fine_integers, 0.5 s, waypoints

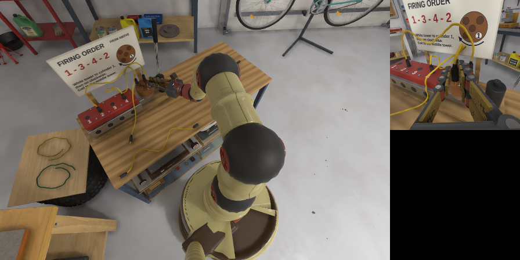R 717 -95 222, 89 42 -19, 43 -90 -1, 15. Base. Camera 28 148 960, 37 -29 -88, -62 -79 0
71680,-9496,22216,-21739,-4747,-17831,1522,0,0,0

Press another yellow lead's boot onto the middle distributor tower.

79208,-7475,21298,-21203,-2327,-21139,33,-8,12,-1
